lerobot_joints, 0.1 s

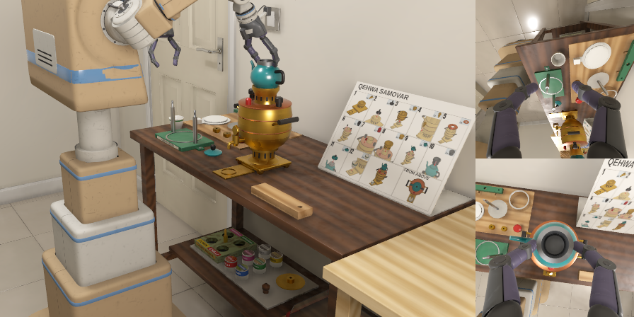R joints 133 35 -115 117 -67 1 -104, 463 -230 1117, 50 5 -87, 10 -100 0, 55, tips 0 -35 146, 0 36 147. L joints 119 46 -121 85 -72 32 -57, 428 339 1030, -2 -25 -97, 99 -12 1, 56, tips 0 37 146, 0 -36 147. Torso joints 538. Base. Camera -539 -1492 1392, 55 76 -34, 82 -58 1
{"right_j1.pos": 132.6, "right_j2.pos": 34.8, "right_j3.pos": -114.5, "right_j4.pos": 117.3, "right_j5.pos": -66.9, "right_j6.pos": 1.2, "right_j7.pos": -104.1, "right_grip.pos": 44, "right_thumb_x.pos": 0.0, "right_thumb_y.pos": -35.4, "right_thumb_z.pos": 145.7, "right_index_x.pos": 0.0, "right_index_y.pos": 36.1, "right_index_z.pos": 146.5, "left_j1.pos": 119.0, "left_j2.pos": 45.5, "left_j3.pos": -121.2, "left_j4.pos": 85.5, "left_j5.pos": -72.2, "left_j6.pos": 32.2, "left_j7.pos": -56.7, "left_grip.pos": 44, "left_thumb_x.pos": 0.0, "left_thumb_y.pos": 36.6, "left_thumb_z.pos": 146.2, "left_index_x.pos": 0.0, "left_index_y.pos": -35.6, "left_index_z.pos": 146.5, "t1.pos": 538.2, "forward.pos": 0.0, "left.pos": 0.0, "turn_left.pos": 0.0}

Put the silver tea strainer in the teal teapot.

{"right_j1.pos": 132.6, "right_j2.pos": 34.8, "right_j3.pos": -114.5, "right_j4.pos": 117.4, "right_j5.pos": -66.9, "right_j6.pos": 1.2, "right_j7.pos": -104.1, "right_grip.pos": 48, "right_thumb_x.pos": 0.0, "right_thumb_y.pos": -39.4, "right_thumb_z.pos": 145.7, "right_index_x.pos": 0.0, "right_index_y.pos": 40.1, "right_index_z.pos": 146.5, "left_j1.pos": 119.0, "left_j2.pos": 45.5, "left_j3.pos": -121.2, "left_j4.pos": 85.5, "left_j5.pos": -72.2, "left_j6.pos": 32.2, "left_j7.pos": -56.7, "left_grip.pos": 45, "left_thumb_x.pos": 0.0, "left_thumb_y.pos": 36.8, "left_thumb_z.pos": 146.2, "left_index_x.pos": 0.0, "left_index_y.pos": -35.3, "left_index_z.pos": 146.6, "t1.pos": 538.1, "forward.pos": 0.0, "left.pos": 0.0, "turn_left.pos": 0.0}
